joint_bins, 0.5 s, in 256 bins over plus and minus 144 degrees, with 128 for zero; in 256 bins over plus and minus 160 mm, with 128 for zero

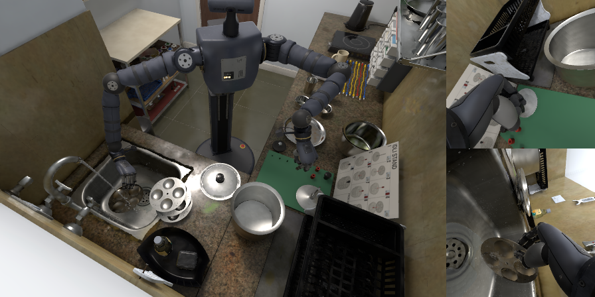R joints 34 84 -98 70 58 47 -10, 404 -616 -4, 60 -24 -77, 67 67 31, 0, tips 16 42 123, 21 53 125, 4 51 125, -12 50 121, -27 57 108. L joints 92 38 -99 98 55 -69 74, 620 149 204, 0 0 -100, -100 -8 0, 0, tips 21 -44 80, 17 -48 125, 6 -44 75, -10 -40 66, -22 -39 60. Torso joints 771. Base. Camera 1012 -303 1028, -56 16 -81, 26 96 1

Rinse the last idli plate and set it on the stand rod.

127 129 128 131 132 128 126 0 128 128 128 128 128 128 128 128 128 128 128 128 128 128 128 128 128 128 128 128 128 128 0 128 128 128 128 128 128 128 128 128 128 128 128 128 128 128 128 128 128 128
